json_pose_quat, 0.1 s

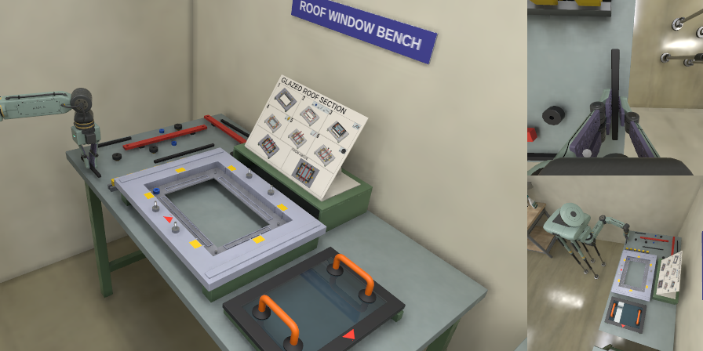R 597 320 45, 0 0 -100, -98 -19 0, 10. Base. Camera 389 -1218 953, 45 72 -53, 87 -48 8
{"arm": {"position": [0.597, 0.320, 0.045], "rotation": [0.000, -0.772, 0.636, -0.001], "gripper": 0.010}, "base": [0.000, 0.000, 0.000]}

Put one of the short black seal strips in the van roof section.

{"arm": {"position": [0.588, 0.282, 0.066], "rotation": [0.000, -0.791, 0.612, -0.001], "gripper": 0.006}}
